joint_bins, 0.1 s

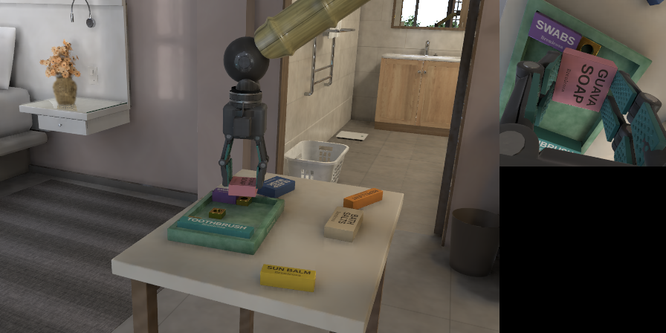R joints 133 8 17 83 -22 -54 93, 859 -156 83, 0 0 -100, -95 -30 0, 54. Torso joints 510. Camera 465 686 394, 39 -87 -30, -91 -42 3

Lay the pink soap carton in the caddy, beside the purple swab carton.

127 125 127 126 131 128 135 115 128
